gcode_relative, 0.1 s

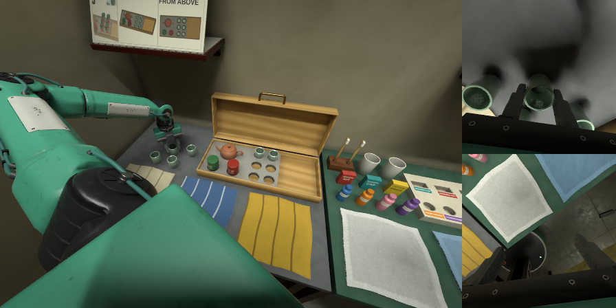R 512 -300 306, 0 0 -100, 0 -100 0, 110. L 369 675 40, -1 0 -100, 93 -36 -1, 42. Base. Head 43 46. Camera 111 55 630, 51 47 -72, 68 -73 0

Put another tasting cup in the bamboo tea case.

T2 G91 G1 X0.0 Y-1.3 Z8.9 A0.0 B0.0 C0.0 S39.3
